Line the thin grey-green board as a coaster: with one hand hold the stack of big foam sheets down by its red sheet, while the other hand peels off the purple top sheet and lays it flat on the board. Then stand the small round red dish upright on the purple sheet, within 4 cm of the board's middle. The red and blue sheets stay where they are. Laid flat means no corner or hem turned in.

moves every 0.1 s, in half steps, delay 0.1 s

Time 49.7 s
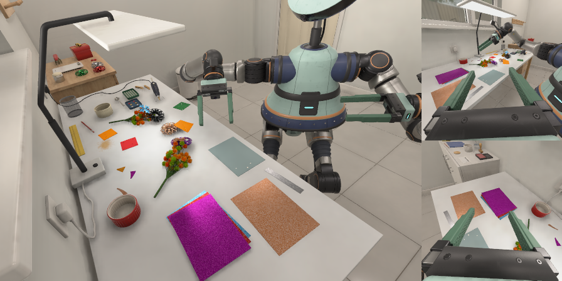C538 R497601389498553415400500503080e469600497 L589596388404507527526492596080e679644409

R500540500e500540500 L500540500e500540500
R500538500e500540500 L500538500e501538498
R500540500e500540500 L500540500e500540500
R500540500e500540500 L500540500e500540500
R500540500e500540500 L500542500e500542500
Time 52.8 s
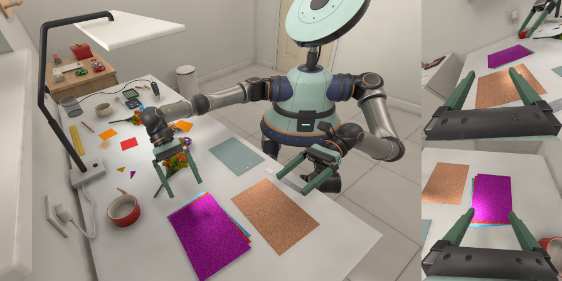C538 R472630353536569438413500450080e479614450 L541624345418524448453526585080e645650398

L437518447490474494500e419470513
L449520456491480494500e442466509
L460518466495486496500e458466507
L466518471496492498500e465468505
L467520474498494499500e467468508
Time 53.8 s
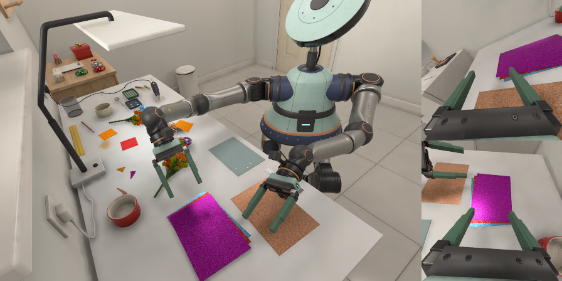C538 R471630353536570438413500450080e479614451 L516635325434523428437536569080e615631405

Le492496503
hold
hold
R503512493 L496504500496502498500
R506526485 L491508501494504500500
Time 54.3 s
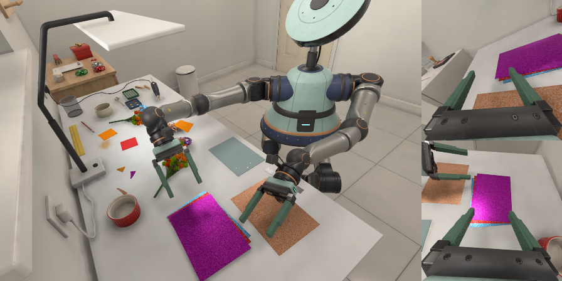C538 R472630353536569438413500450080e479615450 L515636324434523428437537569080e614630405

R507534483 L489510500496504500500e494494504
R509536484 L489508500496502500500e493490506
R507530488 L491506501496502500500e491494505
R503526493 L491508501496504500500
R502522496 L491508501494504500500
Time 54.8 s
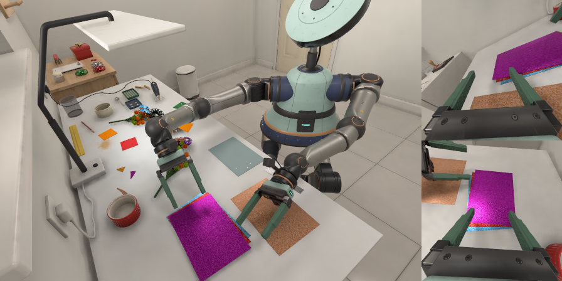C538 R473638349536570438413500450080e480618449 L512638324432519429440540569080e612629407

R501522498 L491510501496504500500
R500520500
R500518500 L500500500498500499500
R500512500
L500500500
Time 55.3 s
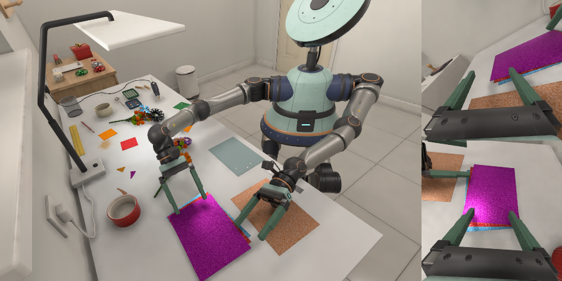C538 R474644349536570438413500450080e479621450 L511639324431517430441542569080e610630408

hold
hold
L500502500
L500504500
L500506500
L500506500
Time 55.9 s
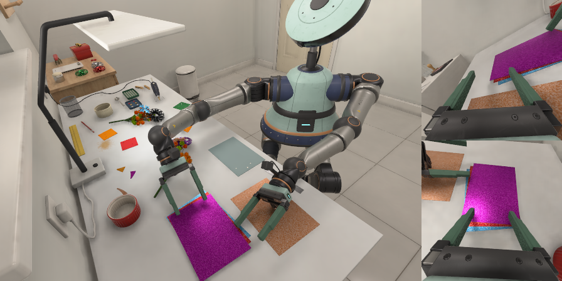C538 R474644349536569438413500450080e479621450 L511640324431517430441542569080e610630408

L500504500
L500506500
hold
L500508500
hold
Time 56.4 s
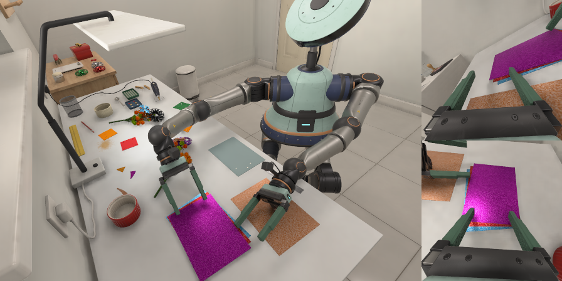C538 R474644349536569438413500450080e479621450 L511640324430516430441542569080e610630408

L500506500
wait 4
R498502499
R498504499
R500506500
R500506500
R500506500
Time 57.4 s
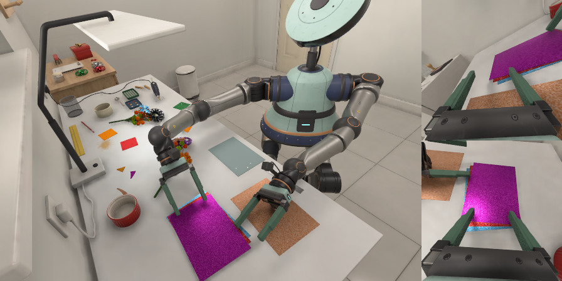C538 R474645349536569438413500450080e479621450 L511640324430516430441542569080e610630408

R500506500
R498506499
R498506499
R500506500
R500506500
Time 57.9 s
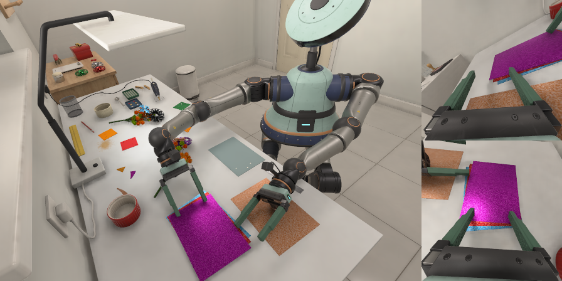C538 R474646349536569438413500450080e479622450 L511640324430516430441542569080e610630408

R500508500
L500508500
hold
hold
R500510500502500501500
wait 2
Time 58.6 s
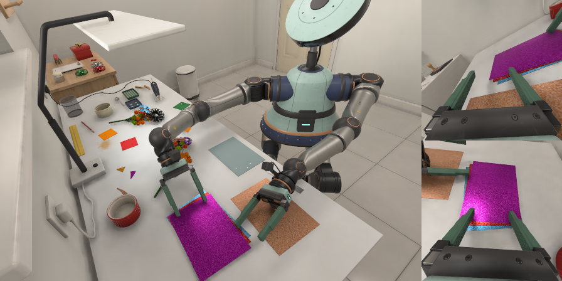C538 R474646349536569437413500450080e478622451 L511640324430516430441542569080e610630408

hold
R500508500502498501490
R500508500502498501490
R498506499502500501490
R498506499502500501490
R498506499502500501490
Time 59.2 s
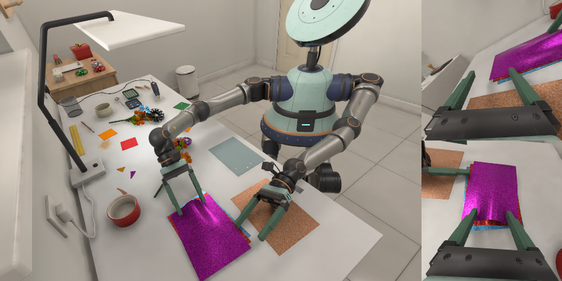C538 R474646349536569437414500450063e479622450 L511640324430516430441542569080e610631408

R498504499502500501490
R498504499500500500490
R497504501500502500490
R497504501502502501490
R496506500502500501490
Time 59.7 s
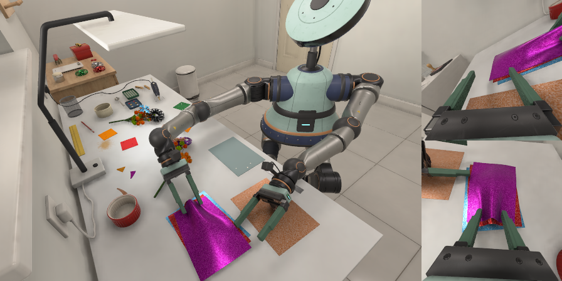C538 R474646349536569437414500450043e479622450 L511640324430516430441542569080e610631408

hold
L501506498
hold
hold
R498494499
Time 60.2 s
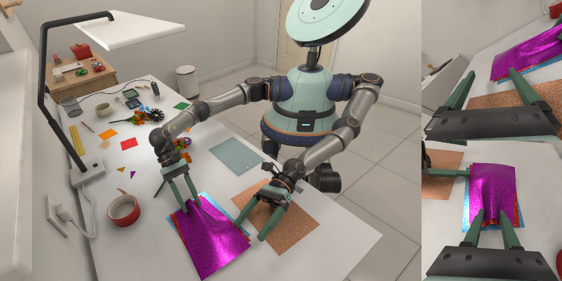C538 R474646349536569437414500450034e479622450 L511641324430516430441542569080e610631408

R497484501
R499480502 L503508499
R500482500
R500488500 L501506498
hold
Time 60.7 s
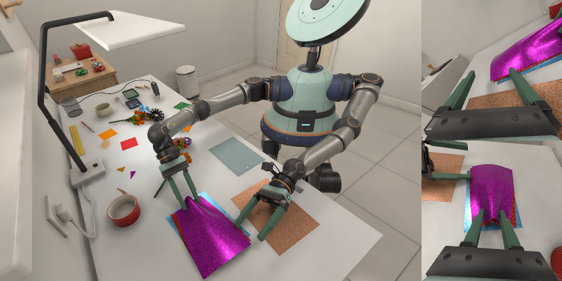C538 R474642349536569438414500450034e479620449 L511641324430516430441542569080e610631408

R498500499 L501508498
hold
L503506499
hold
L501508498
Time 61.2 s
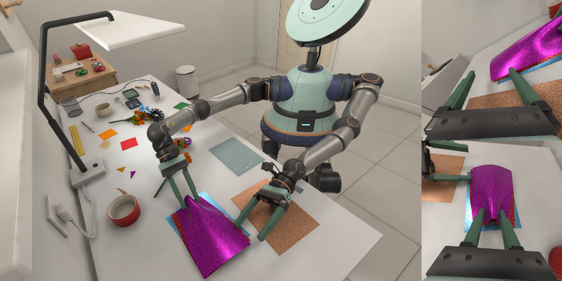C538 R474641349536569438414500450034e479620449 L511641324430516430441542569080e610631408

hold
hold
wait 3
R498504499
hold
hold
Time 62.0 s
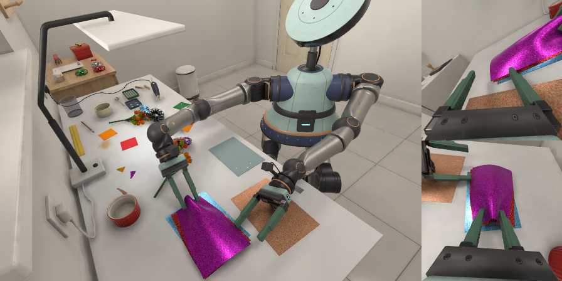C538 R473641349536569438414500450034e479620449 L511641324430516430441542569080e610631408

R501500498
hold
R500506500
R500514500 L501506498
R501520498
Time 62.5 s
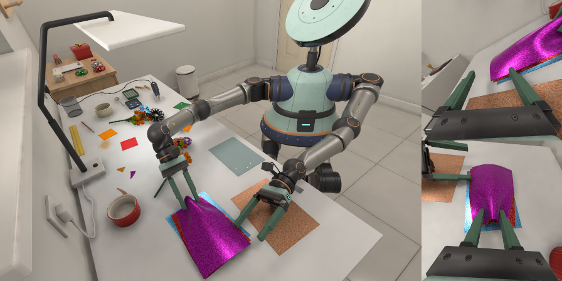C538 R474643349536569438414500450034e479620449 L511641324430516430441542569080e610630408

R501520498
R501516498
hold
hold
hold
R500504500500500500538
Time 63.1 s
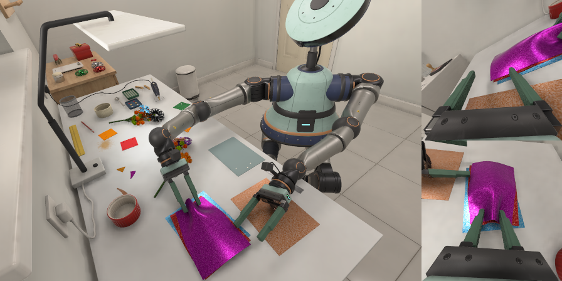C538 R474645349536569437414500450034e479622450 L511641324430516430441542569080e610630408

hold
hold
R500504500502500501500
hold
R499502497
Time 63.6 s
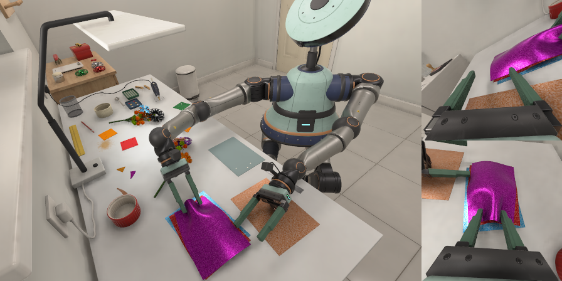C538 R474646349536569438414500450051e479622450 L511641324430516430441542569080e610630408

hold
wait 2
R500502500
hold
R500502500
hold
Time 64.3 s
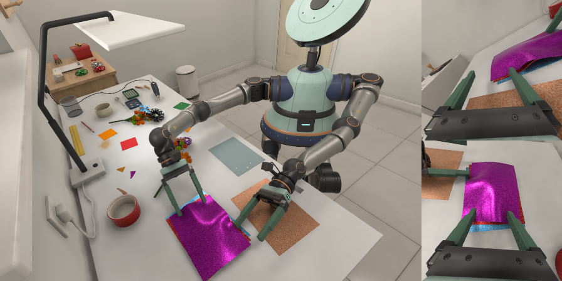C538 R474646349536569438414500450072e479622450 L511641324430516430441542569080e610630408

hold
R500502500500500500490
R500502500500500500490
R498502499500500500490
R498504499500500500490
R501502498500500500490
R500502500500500500490
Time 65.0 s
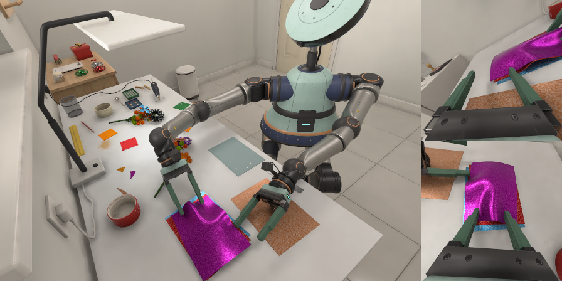C538 R474646349536569437413499450053e479622450 L511641324430516430441542569080e610630408

R500504500500500500490
R500504500500500500490
hold
hold
hold
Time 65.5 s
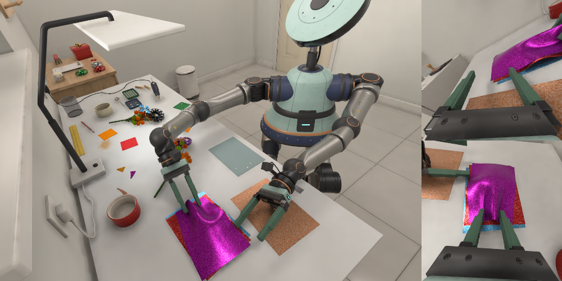C538 R474646349536569437413499450034e479622450 L511641324430516430441542569080e610630408

hold
R500490500503500499490
R498478499504500500490
R499470497503500499490
R501470498500500500490 L503508499
R500470500500500500496
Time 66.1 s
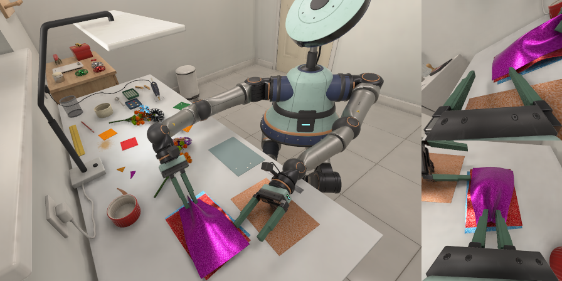C538 R474641348536570438413501450015e480620448 L511641324430516430441542569080e610630408

R500472500 L501506498
R501466498
R500456500
R499442502 L503508499
R498428504
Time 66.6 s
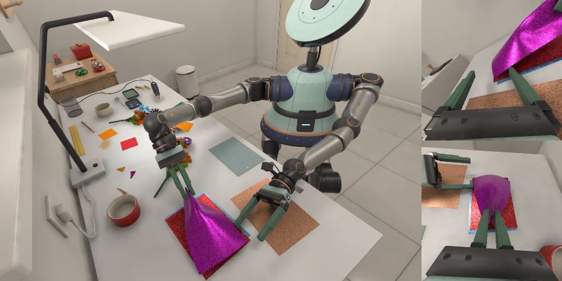C538 R474628349536570438413500450013e483612445 L511641324430516430441542569080e610631408

R503420510498500499500
R506420522 L501506498
R511426541494498498500
R519430560493496495500 L503508499
R528440576491496494500
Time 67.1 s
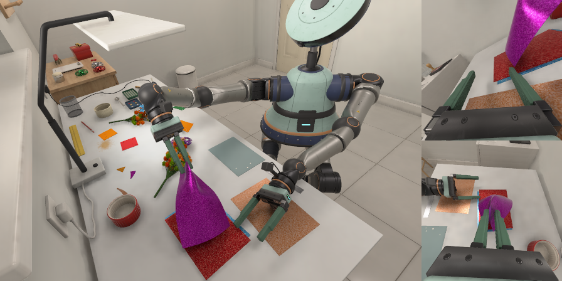C538 R476607358538567436414500449013e481605450 L511641324430516430441542569080e610631408

R538450582493496495500
R547462586495496496500 L501506498
R560472580
R567484579501496498500 L503508499
R571494574504496500500
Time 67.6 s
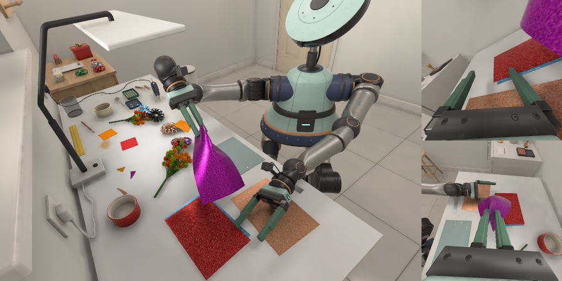C538 R490598381541564434415500447013e471610470 L511641324430516430441542569080e610631408

R576498574504496502500
R576496574504496502500
R571498570506496500500
R564498560
R547498545502498501500
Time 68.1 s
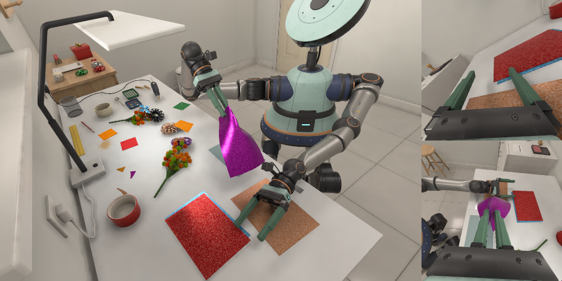C538 R508597399541567437416500445013e469612479 L511641324430516430441542569080e610631408

R531498530502498501500
R516500513
hold
hold
hold
hold
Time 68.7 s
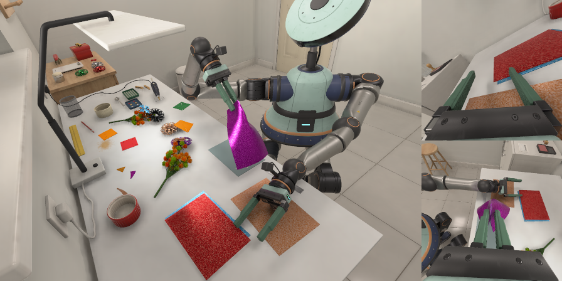C538 R514597404541567438417500445013e469612481 L511641324430516430441542569080e610631408

hold
R497504501
R495514507
R490528513
R485540520500498500500
R482548527
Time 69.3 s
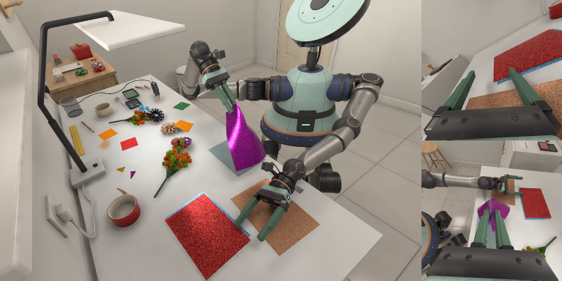C538 R513601407541567438417500445013e469614485 L511641324430516430441541569080e610631408

R482552529
R480552529
R480552529
R480548529
R480552529e516520561 Le498502499
